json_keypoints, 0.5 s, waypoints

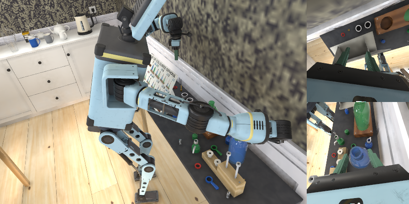R 545 -383 180, -32 63 -71, 89 45 -1, 58. L 363 220 331, 0 0 -100, -27 -96 0, 48. Base. Camera 141 -1027 941, 2 80 -61, 99 -11 -11
{"right": {"points": [583.4, -458.7, 264.9, 510.0, -400.4, 180.4, 580.0, -365.5, 179.9]}, "left": {"points": [362.6, 219.4, 450.8, 353.7, 187.2, 330.7, 371.7, 252.2, 330.9]}, "base": [0.0, 0.0, 0.000]}

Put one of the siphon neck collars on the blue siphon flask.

{"right": {"points": [583.4, -457.8, 303.0, 510.8, -400.2, 217.4, 580.8, -365.3, 217.2]}, "left": {"points": [363.2, 220.1, 450.9, 354.4, 187.1, 331.0, 372.2, 252.2, 330.8]}}
